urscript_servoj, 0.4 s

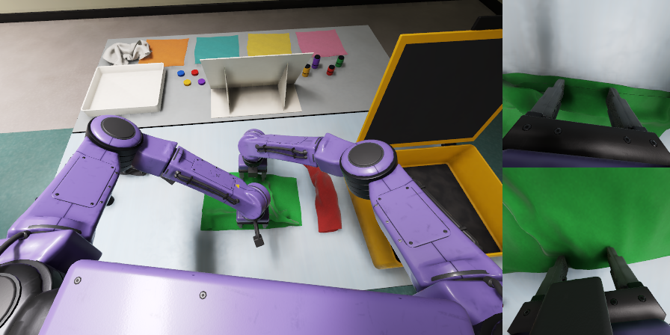R joints 76 -5 59 54 -66 -68 -106, 506 40 19, 0 0 -100, -10 99 0, 68. L joints 78 16 56 105 -95 -68 124, 327 23 19, 0 -1 -100, -10 100 -1, 70. Torso joints 813. Base. Head 6 60. Camera 116 7 771, 49 5 -87, 10 -100 0
servoj([1.3216, -0.0864, 1.0362, 0.9441, -1.1479, -1.1932, -1.8437]) # right
rq_move(69) # right
servoj([1.3651, 0.2806, 0.9745, 1.8325, -1.6597, -1.1882, 2.1566]) # left
rq_move(64) # left
set_torso([0.813])
set_base([0.000, 0.000, 0.0000])
set_head([0.0997, 1.0511])

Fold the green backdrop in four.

servoj([1.3151, -0.0904, 1.0341, 0.9353, -1.1499, -1.1894, -1.8481]) # right
servoj([1.3592, 0.2780, 0.9712, 1.8252, -1.6658, -1.1826, 2.1545]) # left
set_head([0.0995, 1.0484])
